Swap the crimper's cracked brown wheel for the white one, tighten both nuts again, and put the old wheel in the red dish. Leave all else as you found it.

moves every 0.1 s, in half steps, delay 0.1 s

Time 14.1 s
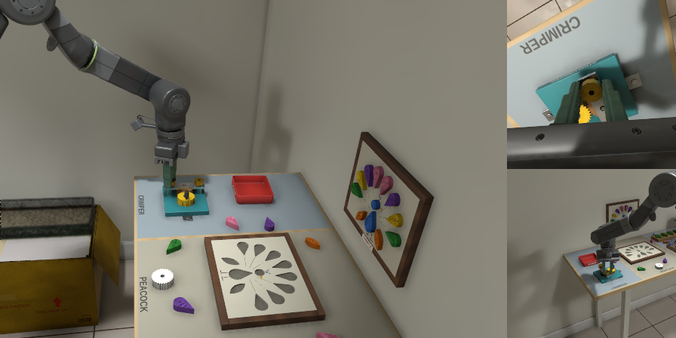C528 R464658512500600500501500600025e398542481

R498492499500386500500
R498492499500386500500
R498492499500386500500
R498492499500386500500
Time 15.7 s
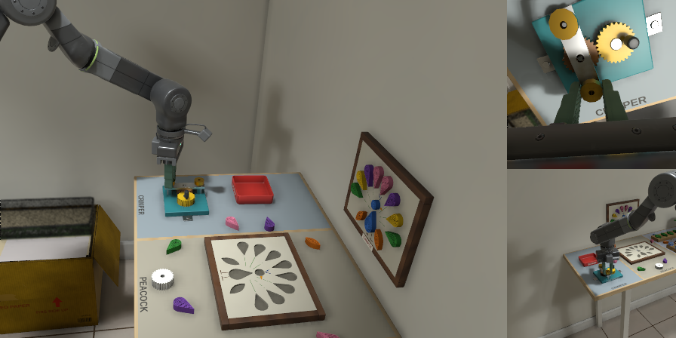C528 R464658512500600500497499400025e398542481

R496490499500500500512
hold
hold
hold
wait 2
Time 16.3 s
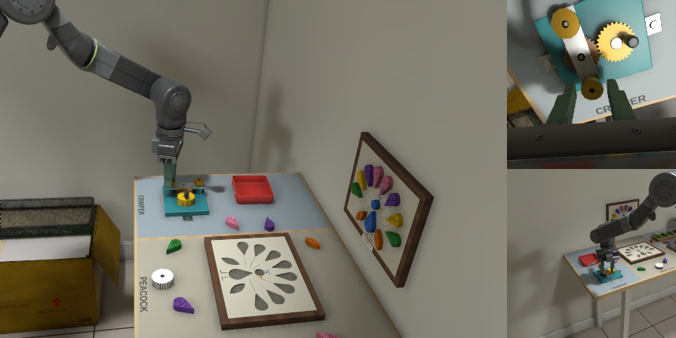C528 R464657512500600500498500400037e397542481

R499502497500526500500
R499500497500572500500
R499500497500604500500
R498500499500612500500
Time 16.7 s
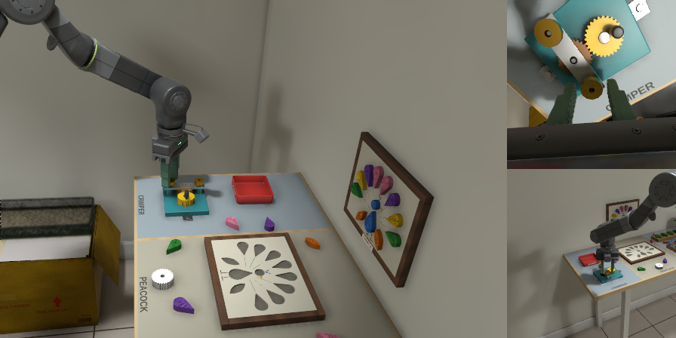C528 R464657512500600500462500407037e397542481

R498500499500612500500
R499498497500614500500
R499498497500614500500
R498498499501614498500
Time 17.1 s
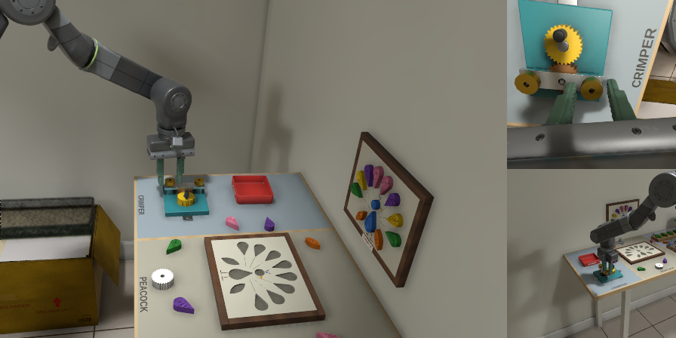C528 R464657512499600500405499470037e398542481

R498498499501614498500
R497498497500612500500
R497500497500612500500
R498500499500614500500
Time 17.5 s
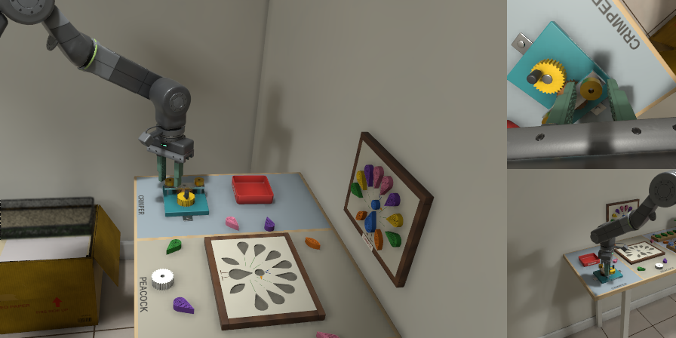C528 R464657512500600500415500553037e398542481

R498498499500614500500
R499498497502614501500
R499498497502614501500
R499498497500612500500
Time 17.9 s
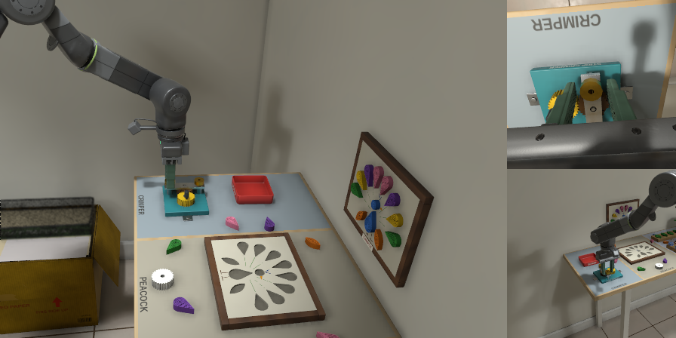C528 R464658512500600500487500599037e398542481

R498500499500612500500
R498500499500614500500
R499498497500614500500
R499498497500614500500
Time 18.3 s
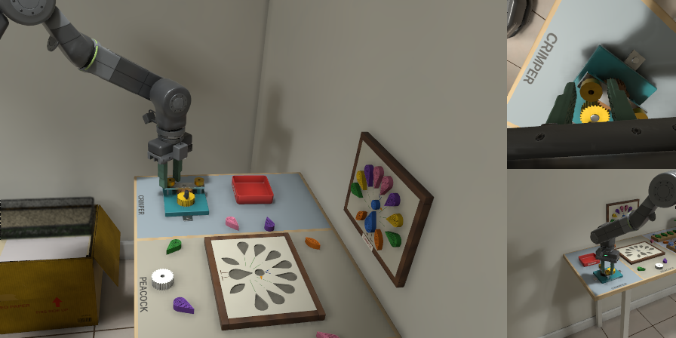C528 R464658512500600500567500574037e398542481

R498498499500614500500
R498498499500612500500
R498498499501612498500
R499500497501614498500
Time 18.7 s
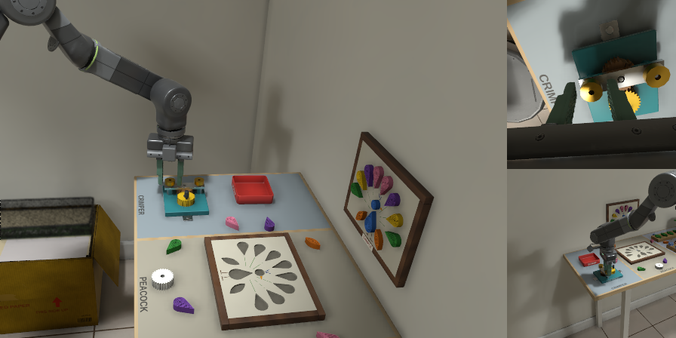C528 R464658512500600500600500496037e398542481

R497498497500588500476
R499498497500542500500
R498498499
hold
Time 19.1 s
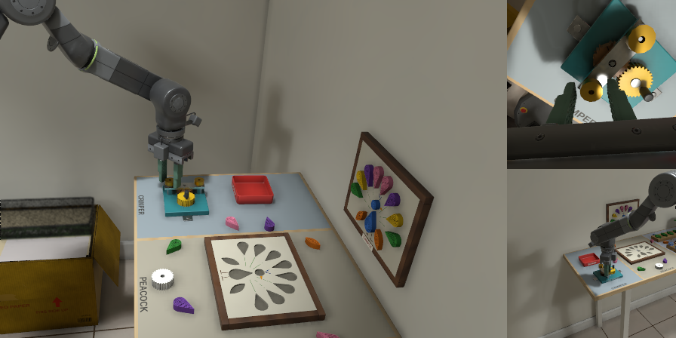C528 R464658512500600500585500447037e398542481

hold
hold
R498498499500474500500
R498496499500428500500
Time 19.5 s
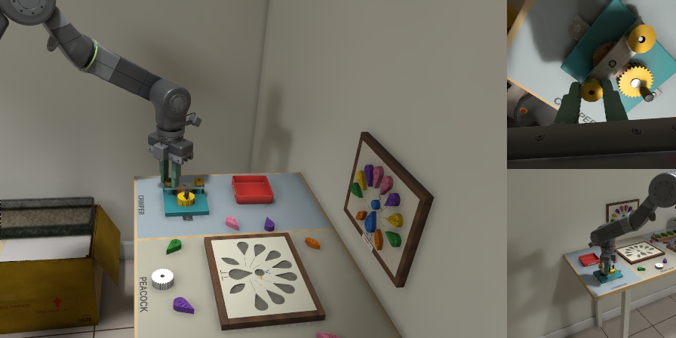C528 R464658512500600500587500450025e398542481

R498496499500396500500
R498496499500388500500
R498496499500386500500
R498496499500386500500
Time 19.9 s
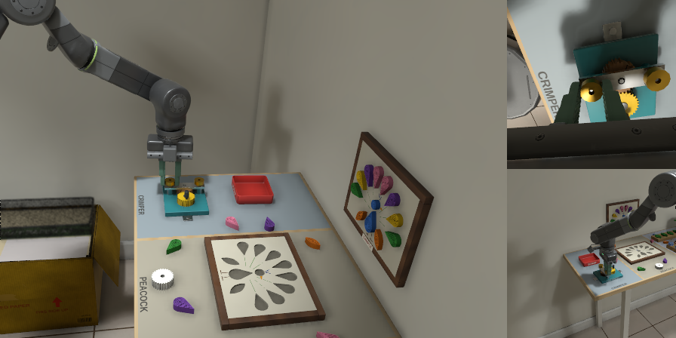C528 R464658512500600500597500525025e398542481

R498496499500386500500
R498494499500386500500
R498494499500386500500
R498494499500386500500
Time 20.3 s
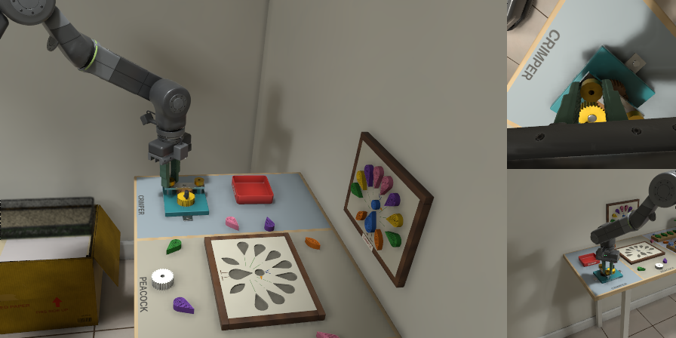C528 R464658512500600500543500590025e398542481

R498494499500388500500
R498494499500388500500
R498494499500386500500
R498492499500386500500
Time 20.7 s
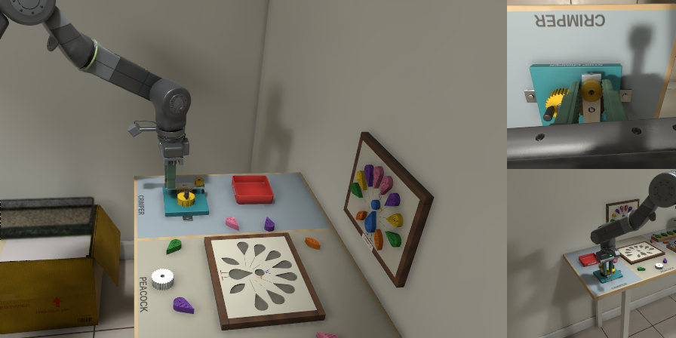C528 R464658512500600500459500591025e398542481

R498492499500386500500
R498492499500386500500
R498492499500386500500
R498492499500386500500
